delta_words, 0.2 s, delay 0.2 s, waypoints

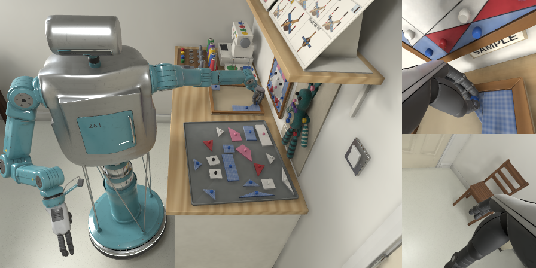R -397 939 483, 0 100 0, 32 0 -95, 96, tips 15 -12 123, 21 106 124, 4 106 125. L 387 953 1357, 0 100 0, -79 0 -61, 6, tips 15 -36 124, 24 -58 126, 6 -57 126. Base. Camera 986, 4 67 74, 100 -6 0

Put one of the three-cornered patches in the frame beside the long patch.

R right 0 L down 1 open 2t500502500i500499500m500499500 B500500500
